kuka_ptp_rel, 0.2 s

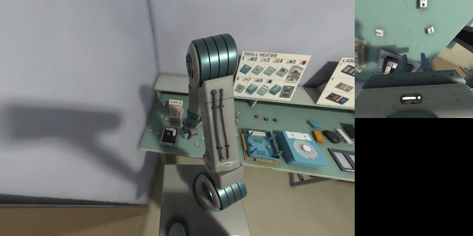R joints -23 30 -14 138 44 20 35, 376 89 75, -5 12 -99, -91 -41 0, 37. Torso joints 563. Base. Camera -2 150 766, 60 1 -80, 1 -100 0

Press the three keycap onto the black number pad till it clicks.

PTP_REL {A1 9.64, A2 0.71, A3 2.46, A4 0.92, A5 -3.55, A6 1.06, A7 -14.27}
